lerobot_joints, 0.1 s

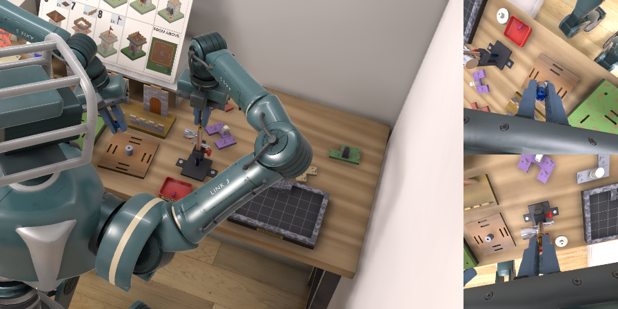R joints -46 146 65 102 -55 86 -130, 416 -139 174, 0 0 -100, 16 -99 0, 7. L joints 135 35 -114 126 -55 51 107, 328 28 134, 6 -40 -92, -48 79 -38, 14. Torso joints 256. Base. Camera -487 -577 1234, 61 24 -76, 47 -88 10
{"right_j1.pos": -45.6, "right_j2.pos": 146.0, "right_j3.pos": 65.0, "right_j4.pos": 102.3, "right_j5.pos": -54.6, "right_j6.pos": 85.8, "right_j7.pos": -130.2, "right_grip.pos": 6, "left_j1.pos": 135.3, "left_j2.pos": 35.4, "left_j3.pos": -113.5, "left_j4.pos": 126.0, "left_j5.pos": -55.2, "left_j6.pos": 51.1, "left_j7.pos": 107.0, "left_grip.pos": 13, "t1.pos": 256.1, "forward.pos": 0.0, "left.pos": 0.0, "turn_left.pos": 0.0}

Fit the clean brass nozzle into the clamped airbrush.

{"right_j1.pos": -45.8, "right_j2.pos": 146.0, "right_j3.pos": 64.8, "right_j4.pos": 102.5, "right_j5.pos": -54.8, "right_j6.pos": 85.5, "right_j7.pos": -130.1, "right_grip.pos": 0, "left_j1.pos": 135.3, "left_j2.pos": 35.4, "left_j3.pos": -113.5, "left_j4.pos": 126.0, "left_j5.pos": -55.2, "left_j6.pos": 51.1, "left_j7.pos": 107.0, "left_grip.pos": 7, "t1.pos": 256.1, "forward.pos": -0.2, "left.pos": 0.0, "turn_left.pos": 0.0}
